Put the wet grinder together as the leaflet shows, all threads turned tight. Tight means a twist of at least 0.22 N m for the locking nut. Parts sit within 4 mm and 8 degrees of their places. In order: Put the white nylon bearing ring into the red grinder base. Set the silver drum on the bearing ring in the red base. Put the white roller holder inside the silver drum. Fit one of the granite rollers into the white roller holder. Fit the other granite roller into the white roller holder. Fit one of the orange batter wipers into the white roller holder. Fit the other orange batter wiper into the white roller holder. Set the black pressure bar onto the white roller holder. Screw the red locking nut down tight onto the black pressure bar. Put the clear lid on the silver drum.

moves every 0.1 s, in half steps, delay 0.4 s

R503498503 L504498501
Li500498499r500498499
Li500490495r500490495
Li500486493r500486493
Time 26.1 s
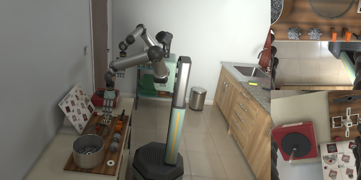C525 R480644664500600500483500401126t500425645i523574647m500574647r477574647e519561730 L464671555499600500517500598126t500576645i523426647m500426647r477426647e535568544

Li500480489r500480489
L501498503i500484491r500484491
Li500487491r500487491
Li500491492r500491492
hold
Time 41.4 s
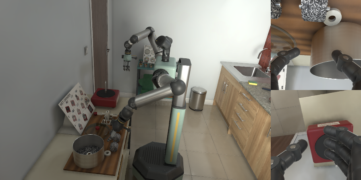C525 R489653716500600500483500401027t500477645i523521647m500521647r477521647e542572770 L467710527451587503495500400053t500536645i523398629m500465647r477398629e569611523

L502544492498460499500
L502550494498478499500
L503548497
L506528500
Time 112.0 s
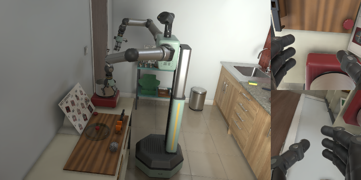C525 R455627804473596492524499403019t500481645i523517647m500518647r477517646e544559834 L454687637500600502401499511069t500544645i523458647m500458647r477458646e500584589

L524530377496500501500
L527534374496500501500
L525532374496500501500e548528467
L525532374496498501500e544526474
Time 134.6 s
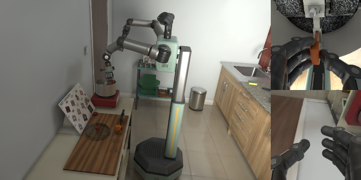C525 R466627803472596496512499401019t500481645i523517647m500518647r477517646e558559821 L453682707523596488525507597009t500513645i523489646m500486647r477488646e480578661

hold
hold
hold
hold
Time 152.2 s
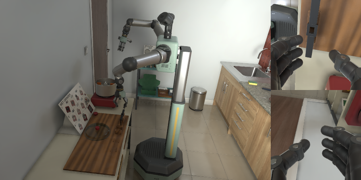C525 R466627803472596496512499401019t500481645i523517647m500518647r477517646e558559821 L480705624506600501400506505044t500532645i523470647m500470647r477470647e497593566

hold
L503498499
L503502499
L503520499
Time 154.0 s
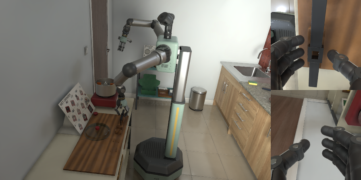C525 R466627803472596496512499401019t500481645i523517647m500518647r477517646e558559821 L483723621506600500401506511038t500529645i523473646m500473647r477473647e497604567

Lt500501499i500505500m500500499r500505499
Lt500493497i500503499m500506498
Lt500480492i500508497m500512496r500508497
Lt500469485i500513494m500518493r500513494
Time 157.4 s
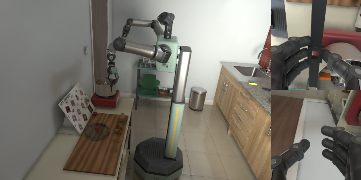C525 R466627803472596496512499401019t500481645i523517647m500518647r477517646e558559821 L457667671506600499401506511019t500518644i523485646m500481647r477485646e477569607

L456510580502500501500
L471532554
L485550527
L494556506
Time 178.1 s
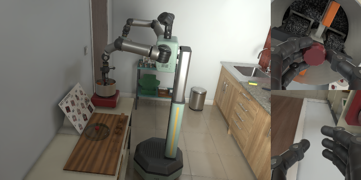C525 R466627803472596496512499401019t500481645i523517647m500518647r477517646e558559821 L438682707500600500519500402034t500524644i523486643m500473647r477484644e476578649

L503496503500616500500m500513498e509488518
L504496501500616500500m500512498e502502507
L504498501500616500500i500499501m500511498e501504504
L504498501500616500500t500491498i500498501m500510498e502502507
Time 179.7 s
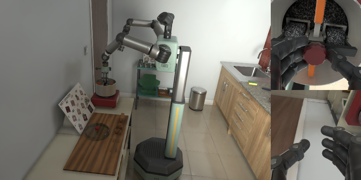C525 R466627803472596496512499401019t500481645i523517647m500518647r477517646e558559821 L437682708499600500509500600035t500526645i523479646m500473647r477481645e479570654

L500496494500604500500t500501500m500499500
L499498496500560500500i500498500r500498500
L499498496500520500500t500501500i500498500m500499500r500498500
Li500498500m500498500r500498500
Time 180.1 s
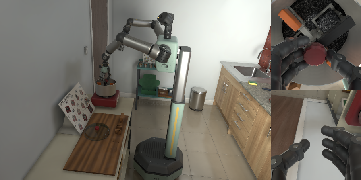C525 R466627803472596496512499401019t500481645i523517647m500518647r477517646e558559821 L438682708499600500580500560035t500525645i523481646m500473647r477482645e480569655

L501498496500486500500t500503499i500495500m500496500r500496500
L501498498500442500500t500507500i500490501m500493500r500490501e486528485
L503498499499400502500t500508499i500490501m500495499r500489501e475550473
L503500497500382500500t500506500m500498500
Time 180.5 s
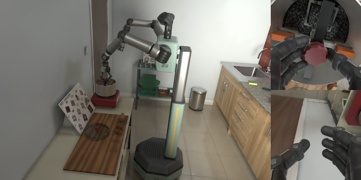C525 R466627803472596496512499401019t500481645i523517647m500518647r477517646e558559821 L438682708500600500599500515038t500528645i523480646m500472647r477480645e482565658

L501500496500382500500t500502500i500496500m500501499
L503500497500378500500
L505498497499382502500t500499500
L503498497499382502500r500499500
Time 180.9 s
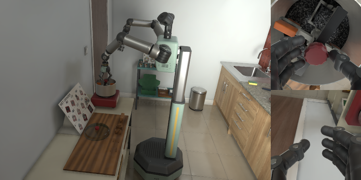C525 R466627803472596496512499401019t500481645i523517647m500518647r477517646e558559821 L437681708499600500585501552048t500533645i523472646m500467647r477473646e479570654

L503498499502382501500
L503500497502384501500
L501498496500382500500
L503498499500384500500
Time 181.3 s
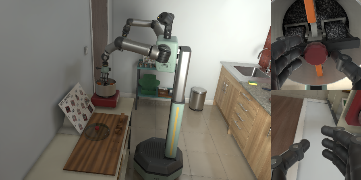C525 R466627803472596496512499401019t500481645i523517647m500518647r477517646e558559821 L437682708500600500514500599050t500535645i523468646m500468646r477468646e476578650

L503498499500382500500
L503500497500384500500e502514507
L503500497500384500500e500502506
L503498497499388502500e500496506
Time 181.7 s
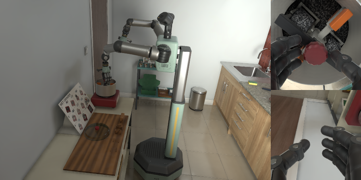C525 R466627803472596496512499401019t500481645i523517647m500518647r477517646e558559821 L437682708499600500433499574049t500535645i523468646m500468646r477468646e475585648

L503498497500386500500e500502506
L503498497500388500500e501504509
L503498497500388500500e500498506
L503498499502388501500e501502504
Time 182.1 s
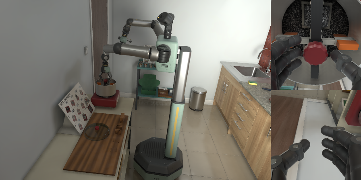C525 R466628803472596496512499401019t500481645i523517647m500518647r477517646e558559821 L437682708500600500400500497049t500535645i523468646m500468646r477468646e474588647

L503498497500386500500e500504506
L501498496500384500500e500500506
L503498497500388500500e502504507
L503496497500386500500e499502504
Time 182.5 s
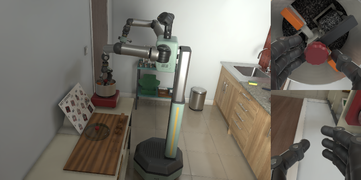C525 R466627803472596496512499401019t500481645i523517647m500518647r477517646e558559821 L437682708500600500436500423049t500535645i523468646m500468646r477468646e474587647

L503498497499386502500e500500506
L501500496499384502500t500496500i500503500m500503500r500503500e500506506
L503500497502388501500t500493500i500505500m500507500r500505500e502506507
Re494498498 L503498497502410501500m500505500
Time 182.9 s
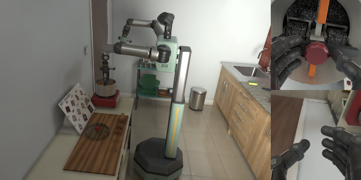C525 R466627803472596496512499401019t500481645i523517647m500518647r477517646e558559821 L437682708500600500515500401049t500535645i523468646m500468646r477468646e474587647

L501498498500450500500t500495500i500505500m500505500r500505500e500502508
L503502497t500495500i500505500m500505500r500505500
Lt500495500m500499500r500505500
Lt500494499i500501500m500501500r500501500
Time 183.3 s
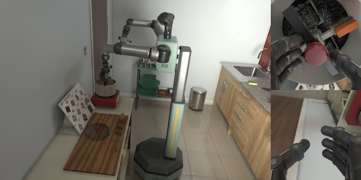C525 R466627803472596496512499401019t500481645i523517647m500518647r477517646e558559821 L437682708500600500584500445045t500532645i523470646m500470646r477470646e474588647

L503498497502524501500t500483494i500506498m500507498r500506498e504486508
L503498497502570501500t500474489i500511496m500514496r500511496
L501496498500604500500t500476490i500510497r500510497
L498496499500614500500t500479492i500507498m500516496r500507498
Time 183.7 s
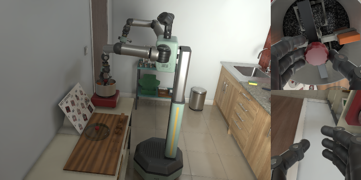C525 R466627803472596496512499401019t500481645i523517647m500518647r477517646e558559821 L437682708500600500594500465036t500528645i523475646m500474647r477475646e474588648

L497496501500614500500t500483494i500502500m500516496r500502500
L497494501500620500500t500486495i500499501m500514497r500499501e509470518
L499494502500620500500t500487496i500498501m500512498r500498501
L499496502500622500500t500489497i500497501m500510498r500498501e512466521
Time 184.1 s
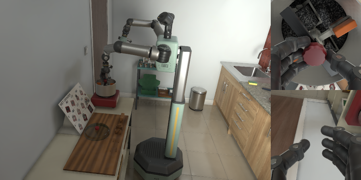C525 R466627803472596496512499401019t500481645i523517647m500518647r477517646e558559821 L438682707500600500570500428033t500523644i523484643m500472646r477484644e475584648

L501496503500622500500t500491497i500497501m500509498
L501496503500620500500t500492498i500497501m500510498r500498501
L503496503500620500500t500493498i500497501r500498501
L504496501500618500500m500509498e510486516
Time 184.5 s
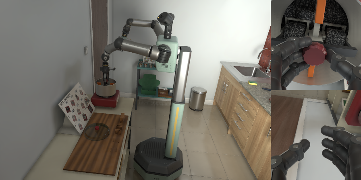C525 R466628803472596496512499401019t500481645i523517647m500518647r477517646e558559821 L437682707500600500492500400033t500524644i523485644m500473647r477484644e476578650

L504496501500616500500t500493498r500498500e504498508
L504496501500614500500e502502507
L504496499500616500500e500506506
L504496499500616500500e501506504
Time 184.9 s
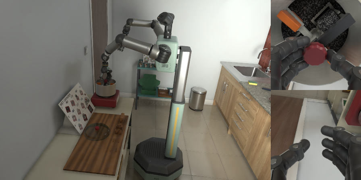C525 R466627803472596496512499401019t500481645i523517647m500518647r477517646e558559821 L437682707500600500417500444034t500525645i523482645m500473647r477482645e478571654

L504496499500616500500t500491497e502502507
L504496499500614500500m500509498r500501500e501504504
L505496497500614500500t500490497i500501500m500510498e501504504
L503496497500614500500e503500505
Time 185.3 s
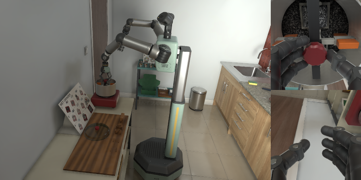C525 R466627803472596496512499401019t500481645i523517647m500518647r477517646e558559821 L437682708500600500403500525034t500525645i523480645m500473647r477480645e479570654

L503496497500614500500e501504504
L504496495500614500500t500491498e499508504
L504498495500614500500t500492498e501504504
L502496494500612500500e501502504
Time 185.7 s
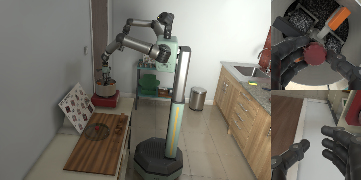C525 R466628803472596496512499401019t500481645i523517647m500518647r477517646e559559821 L437682708500600500456500590034t500525645i523480645m500473647r477481645e479570654

L501496496500614500500t500493498i500499500m500508498r500499500
L501498496500616500500t500496499m500504499
L501496496500616500500t500499500i500499500m500499500r500499500
L499496496500590500500t500501500
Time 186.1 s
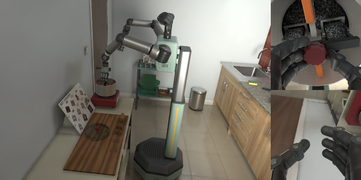C525 R466627803472596496512499401019t500481645i523517647m500518647r477517646e558559821 L437682708500600500537500593034t500525645i523481645m500473647r477481645e479570654

L499496496500542500500i500499500m500499500
Lt500501500m500499500r500499500
Li500498500m500498500r500498500
L501498496502468501500t500504499i500494500m500495500r500493500e487524488
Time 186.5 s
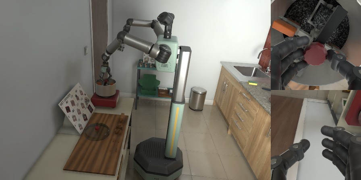C525 R466627803472596496512499401019t500481645i523517647m500518647r477517646e558559821 L438682708500600500595501533035t500526645i523480645m500473647r477480645e481566658

L503500497502420501500t500508499i500490501m500493500r500490501e477542474
L503500497502390501500i500490501m500495500r500490501e474556471
L503500497500382500500t500504500m500498500
L503500497500384500500m500501500
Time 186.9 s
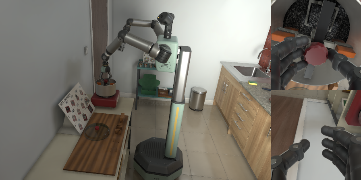C525 R466628803472596496512499401019t500481645i523517647m500518647r477517646e558559821 L437682708500600500599501514039t500528646i523480645m500471647r477479645e482565659

L504498499500382500500i500498500r500498500
L504498499500380500500
L503498497500380500500
L501498496500382500500
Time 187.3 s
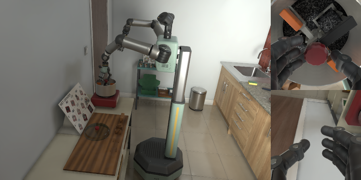C525 R466627803472596496512499401019t500481645i523517647m500518647r477517646e558559821 L437682708499600500565500576051t500535645i523470646m500466647r477470646e477574652

L501498496500384500500e497526501
L503500497500382500500
L503500499499384502500
L503498499499382502500
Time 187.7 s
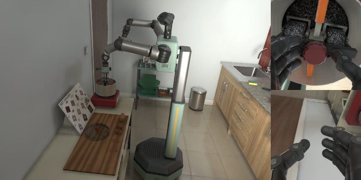C525 R466627803472596496512499401019t500481645i523517647m500518647r477517646e558559821 L437682708500600500482500598050t500535645i523468646m500467647r477468646e475581649

L503498497500386500500e499512504
L503498497500388500500e498500506
L503498497500388500500e500498506
L503498497500388500500e501502509
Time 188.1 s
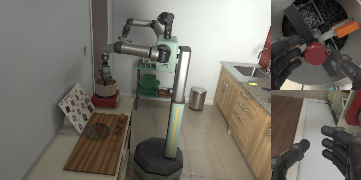C525 R466627803472596496512499401019t500481645i523517647m500518647r477517646e558559821 L437682708500600500413500550050t500535645i523468646m500467647r477468646e474587648

L503498497500386500500e500504506
L503498499501386503500e503502505
L503500497499384502500e500504506
L501496496500388500500e501500509
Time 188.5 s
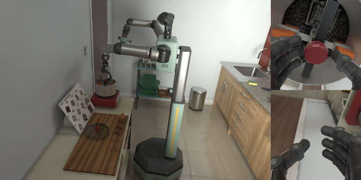C525 R466627803472596496512499401019t500481645i523517647m500518647r477517646e558559821 L437682708500600500405500468050t500535645i523468646m500467647r477468646e474588647

L503498497502388501500e503502505
L503500497502386501500e499504502
L503500497500384500500e501506509
L501498496500386500500t500499500i500501500m500502499r500501500e501502509
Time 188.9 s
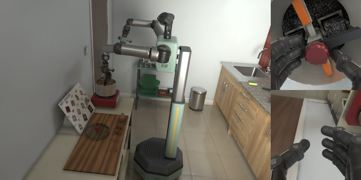C525 R466627803472596496512499401019t500481645i523517647m500518647r477517646e558559821 L437682708499600500462499408050t500535645i523468646m500467647r477468646e474588647

L503498497500386500500t500495500i500504500m500505499r500505500e503500509
L503496497502388501500t500492500m500505500r500508500e501498503
L503498497502426501500t500495500i500504500m500505500r500505500
L503498497500468500500t500495500i500504500m500504500r500505500
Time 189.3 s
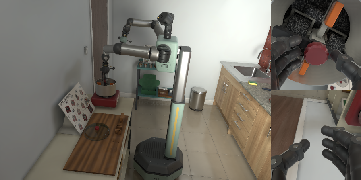C525 R466627803472596496512499401019t500481645i523517647m500518647r477517646e558559821 L437682708500600500543500410050t500535645i523468646m500467647r477468646e474588647

Lt500495500i500504500m500505500r500504500
Li500504500m500505500
L503498499500504500500t500496499i500501500m500501500r500501500
L501498498500540500500t500485495i500506498m500507498r500506498e503480511
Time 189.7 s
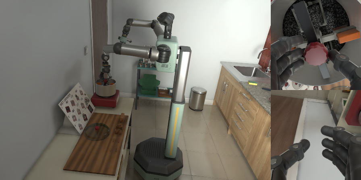C525 R466628803472596496512499401019t500481645i523517647m500518647r477517646e558559821 L437682708500600500593501462040t500529645i523471646m500472647r477474646e474588647

L501498496500588500500t500476490i500510497m500512496r500510497
L501498496500612500500t500478491
L499496497502614501500t500480493i500507499m500513497r500507499
L497494501502618501500t500484495i500502500r500503500
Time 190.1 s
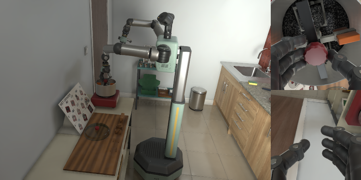C525 R466627803472596496512499401019t500481645i523517647m500518647r477517646e558559821 L437682708500600500593500464035t500527645i523475646m500474647r477477646e474588647

L497494501500622500500t500487496i500499501m500510498r500501500e512464523
L499496502500622500500t500489497i500497501m500509498r500499500
L499496502500622500500t500492498i500496502m500507499r500498501
L501496503500622500500t500494499i500495502m500506499r500497501
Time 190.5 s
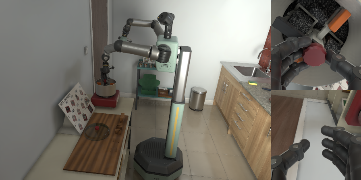C525 R466627803472596496512499401019t500481645i523517647m500518647r477517646e558559821 L438682707500600500547500412032t500523644i523484644m500474646r477484644e475582648

L501496503500620500500t500496499i500496501r500497501
L501496503500618500500t500496499i500496500m500505499r500497500
L502496501500618500500t500497499i500497500r500497500e507492513
L504496501502618501500e501502504
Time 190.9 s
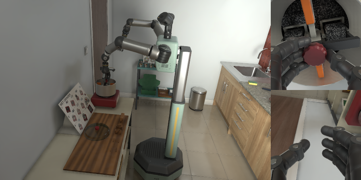C525 R466627803472596496512499401019t500481645i523517647m500518647r477517646e558559821 L437682707500600500461500408033t500524645i523483645m500474647r477483645e477575651

L504498501502616501500t500494498i500501500m500506498r500500501e501502504
L504496501500614500500t500490497i500502499m500508498r500502499e502504507
L504496499500616500500t500489497i500503499m500509498r500504499e500506506
L504496499500616500500r500503499e501504504
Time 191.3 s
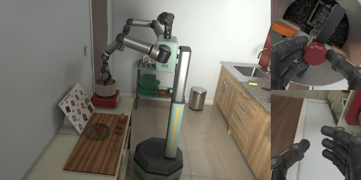C525 R466627803472596496512499401019t500481645i523517647m500518647r477517646e558559821 L437682707500600500404500471034t500525645i523478646m500474647r477480646e479571654

L504496499500616500500i500502500e501504504
L505496497500614500500t500491497i500501500e501506504
L505496497500616500500t500493498i500500501m500507499r500499501e501506504
L506496495500614500500t500495499i500498501m500506499e501504504
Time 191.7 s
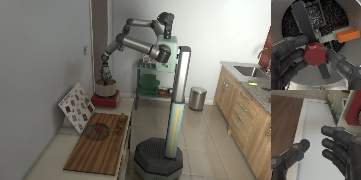C525 R466627803472596496512499401019t500481645i523517647m500518647r477517646e558559821 L437682708500600500415500552033t500525645i523479645m500474647r477481645e479571654

L504496495500616500500r500498501e501504504
L504496495500614500500t500496499i500498500e501502504
L504498495500614500500t500497499i500498500m500505499r500498500e503498505
L501498496500616500500t500498499m500503499
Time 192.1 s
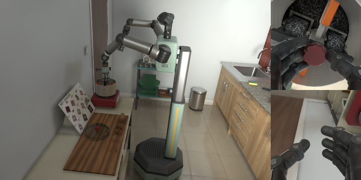C525 R466628803472596496512499401019t500481645i523517647m500518647r477517646e559559821 L437682708500600500483500599033t500524645i523481645m500474647r477482645e479571654

L501496496500616500500t500499500i500501500m500501500r500501500
L501496496500610500500t500499500i500501500m500499500r500501500
L501498496500568500500t500499500i500501500r500501500
L499498496500526500500t500500499i500499500m500499500r500499500
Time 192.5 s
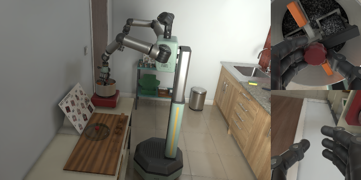C525 R466627803472596496512499401019t500481645i523517647m500518647r477517646e558559821 L437682708500600500563500578034t500525645i523478646m500474647r477480646e479570655

L499498496502504501500t500501500i500498500m500498500r500498500
L502498494502492501500t500503500i500496500m500496500r500496500
L503498497500452500500t500506499i500492500m500493499r500491500e486526483
L503500499500410500500t500508499i500491500r500489500e477548474
